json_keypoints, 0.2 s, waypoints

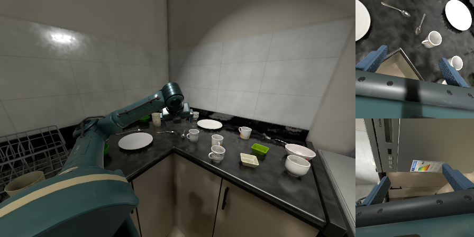R 298 -458 701, 84 48 -23, 0 -43 -90, 110. L 447 461 1043, 52 45 -72, 75 -64 15, 110. Base. Head 48 20. Camera 92 69 1252, 63 70 -34, 74 -67 0
{"right": {"points": [196.4, -516.1, 729.2, 297.9, -430.3, 760.1, 297.5, -486.0, 642.6]}, "left": {"points": [384.6, 406.9, 1130.1, 496.3, 419.6, 1052.8, 398.2, 502.7, 1033.8]}, "base": [0.0, 0.0, 0.000], "head": [0.837, 0.347]}

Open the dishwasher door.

{"right": {"points": [196.5, -516.1, 729.4, 298.0, -430.2, 760.2, 297.5, -485.9, 642.7]}, "left": {"points": [384.5, 407.2, 1129.9, 496.3, 419.8, 1052.7, 398.2, 502.9, 1033.6]}, "base": [-1.8, 32.0, -0.031]}
